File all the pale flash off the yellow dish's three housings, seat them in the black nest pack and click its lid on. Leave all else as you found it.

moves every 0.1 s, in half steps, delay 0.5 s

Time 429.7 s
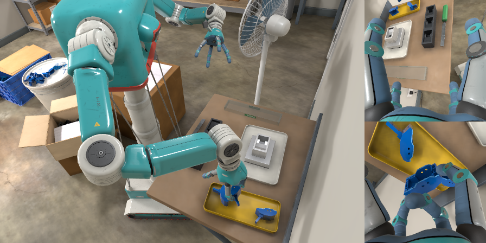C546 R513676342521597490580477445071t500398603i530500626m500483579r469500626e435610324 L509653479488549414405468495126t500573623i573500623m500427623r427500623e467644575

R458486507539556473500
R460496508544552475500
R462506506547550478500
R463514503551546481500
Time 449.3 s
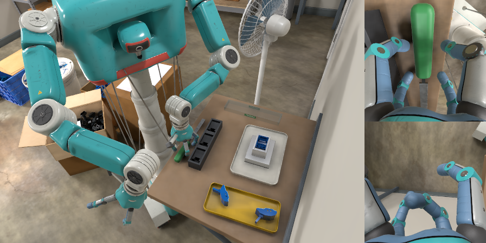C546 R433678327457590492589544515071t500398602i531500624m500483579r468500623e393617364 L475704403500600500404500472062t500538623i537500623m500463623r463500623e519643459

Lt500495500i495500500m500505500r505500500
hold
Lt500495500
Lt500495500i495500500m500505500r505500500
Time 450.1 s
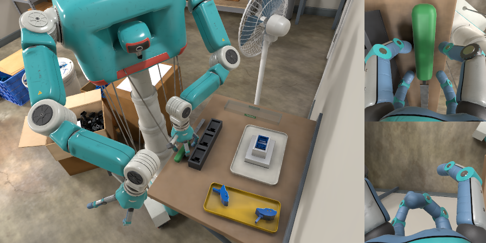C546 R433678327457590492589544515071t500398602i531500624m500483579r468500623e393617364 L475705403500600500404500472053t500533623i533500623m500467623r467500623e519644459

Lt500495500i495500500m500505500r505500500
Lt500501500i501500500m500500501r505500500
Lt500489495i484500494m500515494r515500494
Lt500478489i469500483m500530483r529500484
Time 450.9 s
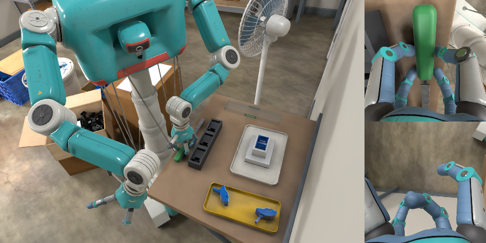C546 R433678327457590492589544515071t500398602i531500624m500483579r468500623e393617364 L475705403500600500404500472037t500525623i526500623m500474623r476500623e519644459

hold
hold
L499476503
L501454502500502500500e508494497
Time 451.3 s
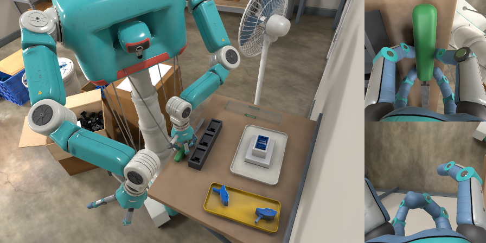C546 R433678327457590492589544515071t500398602i531500624m500483579r468500623e393617364 L475705403500600500404500472033t500522622i524500622m500476622r477500622e519644460

L509434501500508500500
L522424501500518500500
L549422499500540500500
L571428497501560502500
L582440498501570502500e571450508
L584452497499572503500e565452515
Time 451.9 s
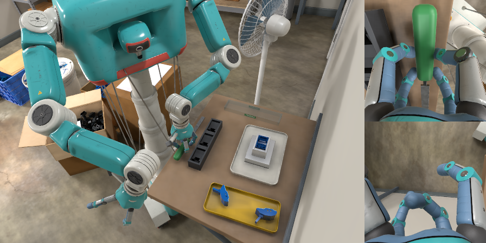C546 R433678327457590492589544515071t500398602i531500624m500483579r468500623e393617364 L475699403500600500404500473033t500522622i524500622m500476622r477500622e521642459

L587466498499574503500e560454518
L586478496501574502500e552456519
L588490495501574502500
L586500496499572503500
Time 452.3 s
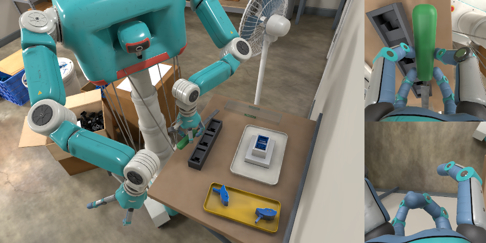C546 R434678327457590492589544515071t500398602i531500624m500483579r468500623e393617364 L487683402499600500400499506033t500522622i524500622m500476622r477500622e534632458

L582512498497570503500
L574520498499564503500
L555518499499550503500
L538512499499534503500
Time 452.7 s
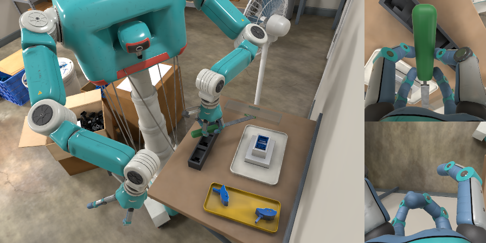C546 R433678327457590492589544515071t500398602i531500624m500483579r468500623e393617364 L506677401497600502418496557033t500522622i524500622m500476622r477500622e546622463

L517504500500518500500
L504498501
hold
hold
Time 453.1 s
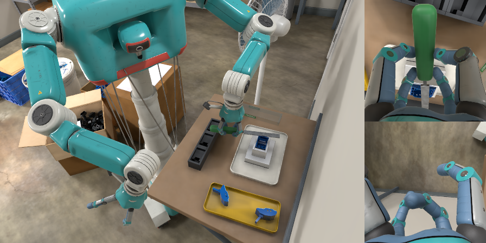C546 R434678327457590492589544515071t500398602i531500624m500483579r468500623e393617364 L523681401495600502454495588033t500522622i524500622m500476622r477500622e551618466

hold
hold
L496496501
hold
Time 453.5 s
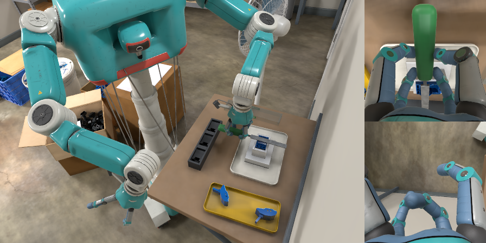C546 R433678327457590492589544515071t500398602i531500624m500483579r468500623e393617364 L526682400494600503464495593033t500522622i524500622m500476622r477500622e551617466

hold
Lt500475485i462499473m501538473r536499474
Li462499473m501538473r536499474
L499498503i462499473m501538473r536499474
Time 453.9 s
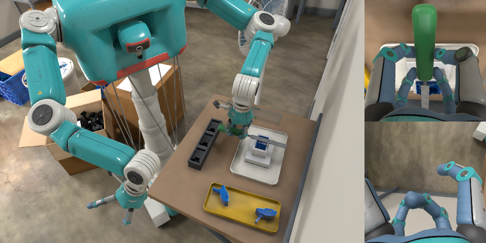C546 R433678327457590492589544515071t500398602i531500624m500483579r468500623e393617364 L526682400494600503464495593033t500522622i524500622m500476622r477500622e551617466

L504500505498500501500i462499473m501538473r536499474
L507502506i462499473m501538473r536499474
L507502506i462499473m501538473r536499474
L501502504501500502500i462499473m501538473r536499474
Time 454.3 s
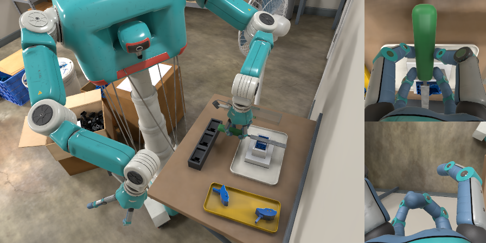C546 R433678327457590492589544515071t500398602i531500624m500483579r468500623e393617364 L526682400494600503464495593033t500522622i524500622m500476622r477500622e551617466

L499502503i462499473m501538473r536499474
L499502503500500500500i462499473m501538473r536499474
L499502503i462499473m501538473r536499474
L499502503i462499473m501538473r536499474
